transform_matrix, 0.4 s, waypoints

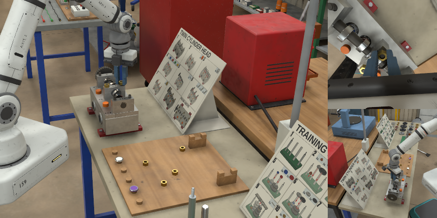R 179 494 150, 0 1 -100, 99 16 0, 16. Base. Camera 1043 -884 871, -40 80 -46, 89 46 2
matrix: -0.156 0.988 0.002 0.179 0.988 0.156 0.005 0.494 0.005 0.003 -1.000 0.150; gripper: 0.016
base: 0.000 0.000 0.000

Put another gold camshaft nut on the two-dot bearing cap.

matrix: 0.694 0.720 0.001 0.179 0.720 -0.694 0.002 0.494 0.002 0.000 -1.000 0.150; gripper: 0.000
